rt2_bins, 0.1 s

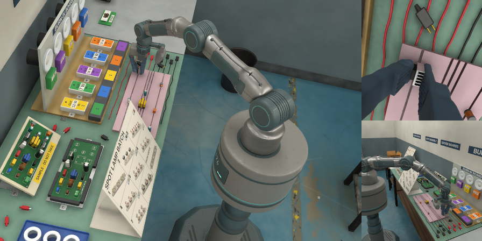R 374 -651 29, 0 0 -100, -94 35 0, 15. Base. Camera 771 1005 1523, -25 -64 -73, -96 22 15

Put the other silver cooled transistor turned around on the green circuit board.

0 128 128 133 128 128 128 226 128 128 128
